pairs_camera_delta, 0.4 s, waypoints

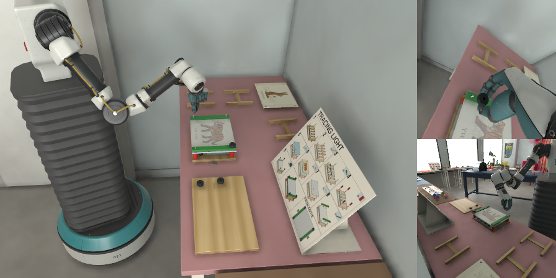R -59 -136 1427, 0 78 62, 10 -62 78, 18, tips 15 29 124, 24 63 125, 6 61 125, -10 43 56, -22 42 51. Base. Camera 906, 1 -78 -62

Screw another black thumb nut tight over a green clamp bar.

position x=-2 y=+2 z=+29 rotation rx=-0.3 ry=-6.6 rz=-4.9 grip=-15 thumb thumb_x=+2 thumb_y=+17 thumb_z=-5 index index_x=-2 index_y=-10 index_z=-3 middle middle_x=+0 middle_y=-8 middle_z=-3 ring ring_x=+0 ring_y=+0 ring_z=+0 little little_x=+0 little_y=+0 little_z=+0 | base forward=+0 left=+0 turn_left=+0.0
